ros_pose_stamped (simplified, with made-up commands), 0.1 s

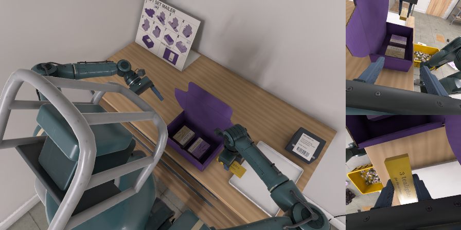R 429 -165 956, 0 -15 -99, 100 0 0, 40. L 404 243 1017, -1 -87 -50, -100 1 -1, 80. Base. Camera 46 -220 1811, 39 38 -84, 68 -74 -2
right_pose: {position: {x: 0.4292, y: -0.1651, z: 0.9563}, orientation: {x: 0.706, y: 0.705, z: -0.053, w: 0.051}}
right_gripper: {position: 0.0398}
left_pose: {position: {x: 0.4038, y: 0.2429, z: 1.0169}, orientation: {x: 0.606, y: -0.617, z: 0.355, w: 0.355}}
left_gripper: {position: 0.0803}
base: {forward: 0.0000, left: 0.0000, turn_left: 0.000}

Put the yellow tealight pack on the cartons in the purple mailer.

right_pose: {position: {x: 0.4308, y: -0.1075, z: 0.9562}, orientation: {x: 0.706, y: 0.705, z: -0.052, w: 0.050}}
right_gripper: {position: 0.0352}
left_pose: {position: {x: 0.4039, y: 0.2428, z: 1.0167}, orientation: {x: 0.606, y: -0.616, z: 0.356, w: 0.355}}
base: {forward: -0.0001, left: 0.0002, turn_left: 0.000}
